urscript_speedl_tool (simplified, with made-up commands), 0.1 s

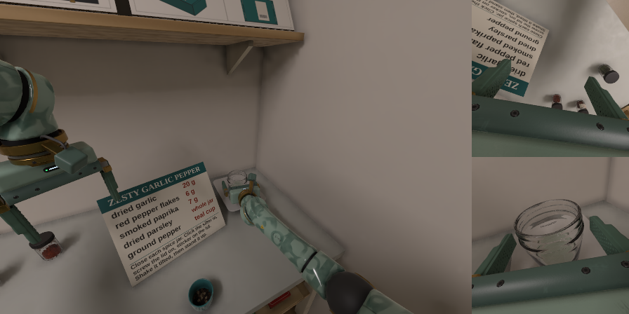R 7 443 595, -26 15 95, 97 0 26, 110. L -292 242 231, 0 100 1, -60 1 -80, 110. Base. Camera 507, 0 48 88, 100 0 0

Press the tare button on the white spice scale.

right: speedl(in_tool([0.000, 0.000, 0.000, 0.00, 0.00, 0.00]), a=5)
right: rq_move(1)
left: speedl(in_tool([0.000, 0.000, 0.000, 0.00, 0.00, 0.00]), a=5)
left: rq_move(0)
set_base([0.000, 0.000, 0.00])
